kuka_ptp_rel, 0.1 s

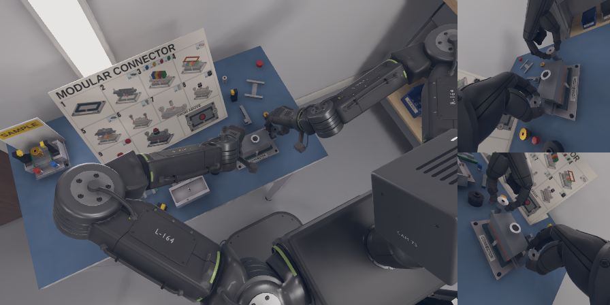R joints 101 42 -118 138 40 -62 86, 401 -69 938, 0 0 -100, 90 43 0, 16, tips 9 25 104, 21 52 105, 5 57 106, -8 36 47, -18 35 43. L joints 114 39 -132 133 43 -39 74, 406 62 939, 1 0 -100, -71 71 -1, 17, tips 14 -25 104, 20 -55 105, 5 -54 105, -9 -36 47, -18 -35 43. Torso joints 725. Base. Camera 151 245 1711, 30 -19 -94, -44 -90 4

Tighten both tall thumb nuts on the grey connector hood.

R: PTP_REL {A1 0.04, A2 0.19, A3 -0.08, A4 0.01, A5 -0.05, A6 0.41, A7 -0.39}
R: GRIP(1.5)
R: SET_thumb({thumb_x 1.2, thumb_y -0.4, thumb_z 0.0})
L: PTP_REL {A1 -0.12, A2 0.11, A3 0.13, A4 0.09, A5 -0.13, A6 -0.32, A7 0.25}
L: GRIP(2.7)
